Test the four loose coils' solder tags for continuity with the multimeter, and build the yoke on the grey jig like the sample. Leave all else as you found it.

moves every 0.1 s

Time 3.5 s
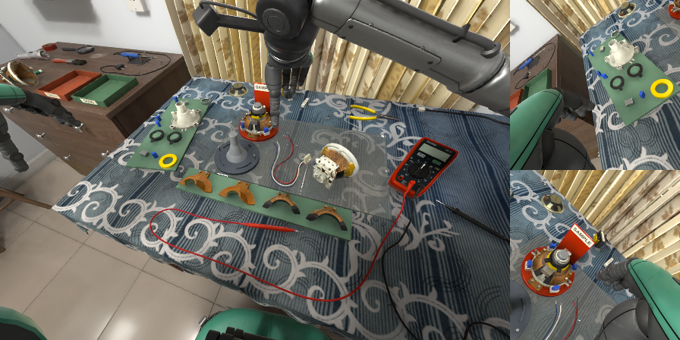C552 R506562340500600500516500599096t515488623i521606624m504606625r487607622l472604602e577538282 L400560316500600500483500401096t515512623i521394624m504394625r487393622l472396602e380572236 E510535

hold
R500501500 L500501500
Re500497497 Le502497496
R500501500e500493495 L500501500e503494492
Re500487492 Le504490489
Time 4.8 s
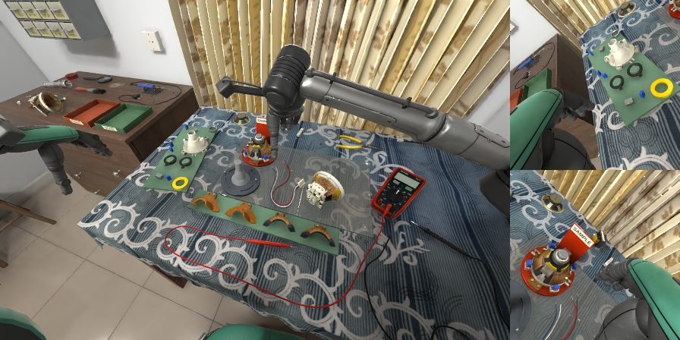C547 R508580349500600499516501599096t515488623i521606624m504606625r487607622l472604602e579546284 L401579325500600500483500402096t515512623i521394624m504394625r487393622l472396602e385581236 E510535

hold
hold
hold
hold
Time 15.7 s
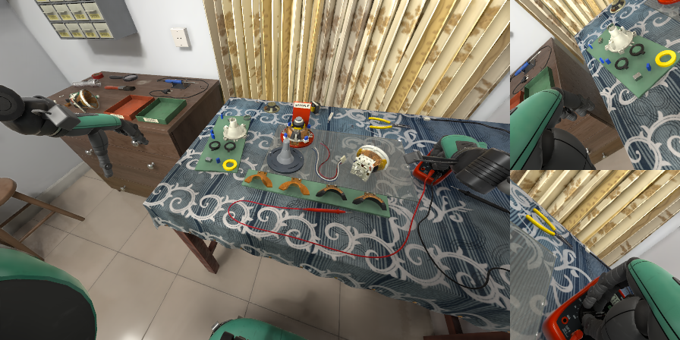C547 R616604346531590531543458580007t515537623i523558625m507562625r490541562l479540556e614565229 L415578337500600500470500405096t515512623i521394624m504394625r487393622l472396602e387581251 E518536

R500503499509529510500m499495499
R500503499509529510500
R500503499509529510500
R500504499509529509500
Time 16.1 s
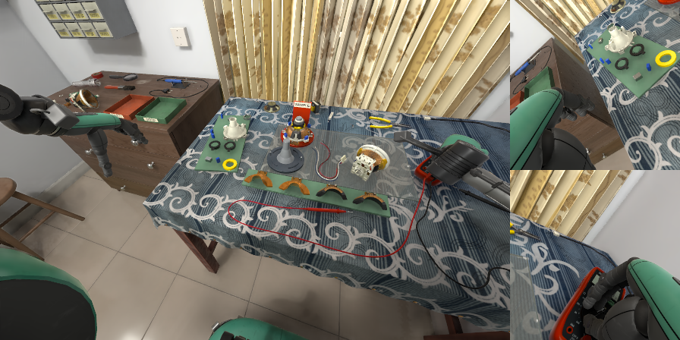C547 R616603346530590531575457551007t514538623i523557625m507565626r490541562l479540556e609570236 L415578337500600500470500405096t515512623i521394624m504394625r487393622l472396602e387581251 E518536

R500505499509529509500t502502500i500499500m499492498
R499506498508529510500t501503499i500498499m499491497r500500499e479509524
R499506498508529510500t501504499m499490497l500500499e479506525
R499507498508529510500t501504498i500498499m499488496r500501498
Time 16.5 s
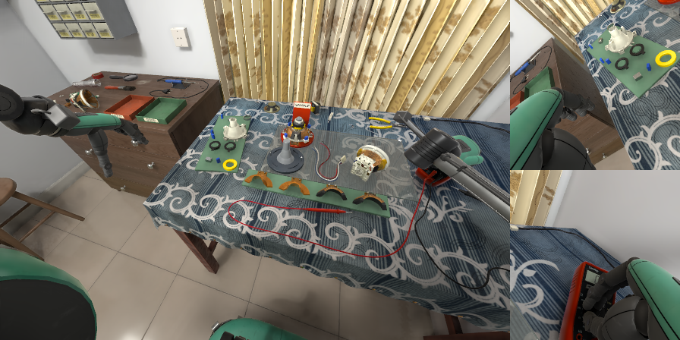C547 R616603347531590531592463512004t516541622i523555624m507565626r490541562l479540556e601573246 L415578337500600500470500405096t515512623i521394624m504394625r487393622l472396602e387581251 E518536

R499508498508529511500t501504499i500498500l500500499
R498509498508529511500t500504498m499488496r500501498l500500499
R498509498508529511500t500504498i499498499m498488496l500500499
R498509498508526510500t500505498i499497499m498490497l500501499
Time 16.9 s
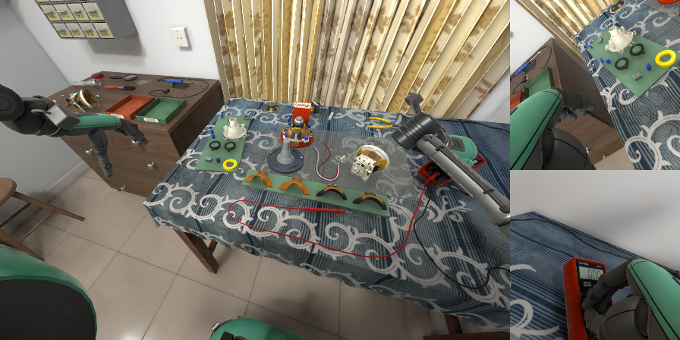C547 R616602347532590531593477472000t516545621i523554624m507558623r490542560l478540555e592574255 L415578337500600500470500405096t515512623i521394624m504394625r487393622l472396602e387581251 E518536

R499508498506521508500t501505498r500500499l500501499
R500504498504514505500t501506498i499496499m500498500r500500499l500501499
Rt500500501i500499500m500502502r500501497l500501498
Rt500494502i501502501m500504503
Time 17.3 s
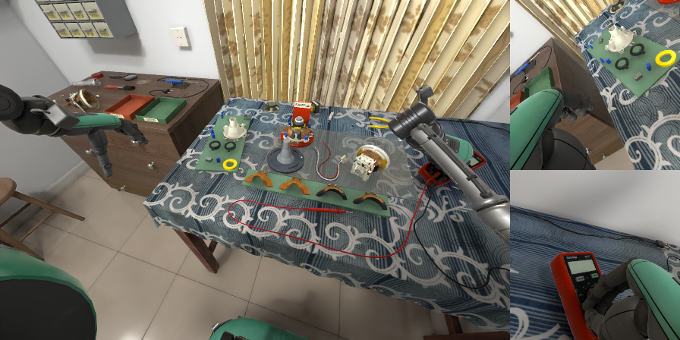C547 R616603346532590531587486452000t515544621i523553624m506553622r490542558l478541553e587574260 L415578337500600500470500405096t515512623i521394624m504394625r487393622l472396602e387581251 E518536

Rt500495502m500503502r500500499l501500499
Rt500498501i500501501r500499502l501499501
Rt501507498i499497499m500499500l501499502
Rt502515494i499493497m500495498l500500501
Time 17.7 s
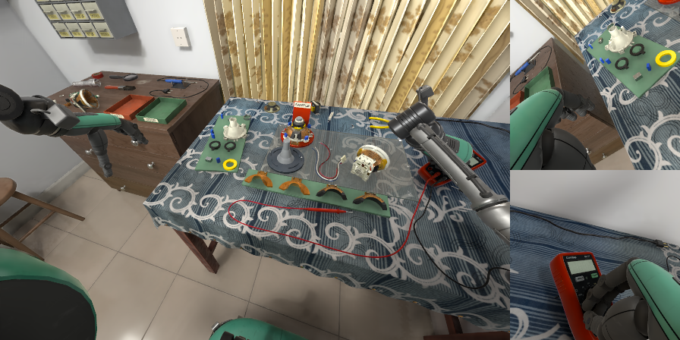C547 R616603346532590531586486452000t515542622i523553624m506553623r490542558l479541553e587574260 L415578337500600500470500405096t515512623i521394624m504394625r487393622l472396602e387581251 E518536

R501500500500500500500t502516493i499492497m500494498r499501499l500500499
Rr499501498l500501498
R500500500t502514494
Ri498492497m499495498r500501498
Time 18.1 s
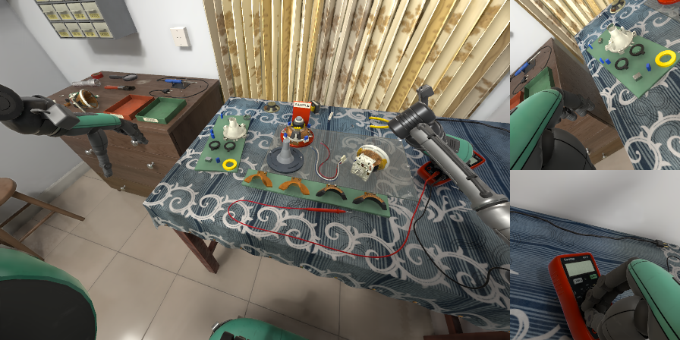C547 R616603346532590531586486452000t516545622i524552624m506551622r490542557l478542552e587574259 L415578337500600500470500405096t515512623i521394624m504394625r487393622l472396602e387581251 E518536

Rl500500499
hold
R500500499t501510496i498495498m500498499r500500501l500500501
R499498498t500499500i500502500m501505501r500497503l500500503
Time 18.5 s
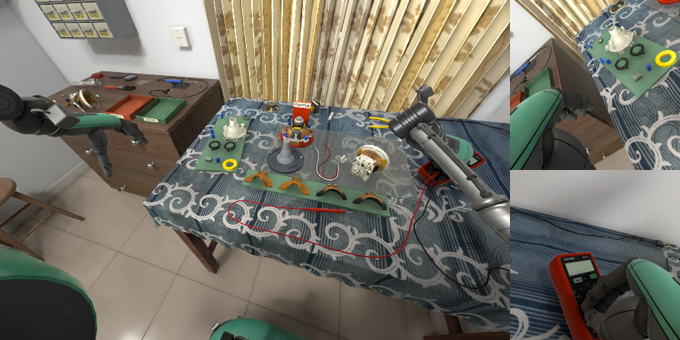C547 R616603346532590531586486452000t516545622i523552624m505551623r490543557l478542552e587574259 L415578337500600500470500405096t515512623i521394624m504394625r487393622l472396602e387581251 E518536

R498493496t499488502i501509501m501511502r500497505l501497507
R496487495t499485502i501510501m501511502r500498508
R493479493m500509502l501499504
R490473492t500495501m500503501l500500502
